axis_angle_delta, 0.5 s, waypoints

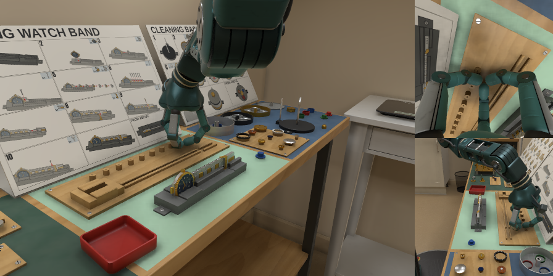R 333 -464 9, 0 0 -100, -88 48 0, 8, tips 0 -12 136, 11 6 136, -11 6 136. Base. Camera 88 206 295, 25 -90 -35, -96 -28 3

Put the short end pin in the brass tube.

position: 0.0 0.0 -0.7; rotation: -0.42 -0.41 -0.81 0.1; gripper: 0.8; thumb: 0.0 0.0 0.0; index: 0.0 0.0 0.0; middle: -0.1 0.0 0.0
base: 0.0 0.0 0.0
